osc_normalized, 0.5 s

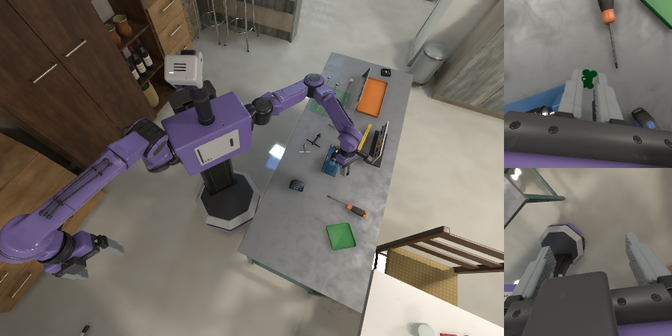R 412 -458 458, 20 9 -98, 9 -99 -7, 94. L 462 477 156, 35 2 -94, 10 -100 1, 18. Base. Camera 660 -125 1119, -40 21 -89, 49 87 -1

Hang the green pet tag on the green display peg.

[0.000, 0.000, 0.000, 0.000, 0.000, 0.000, -1.00, -0.255, 0.721, -0.066, 0.565, -0.232, -0.415, 0.64, 0.000, 0.000, 0.000]
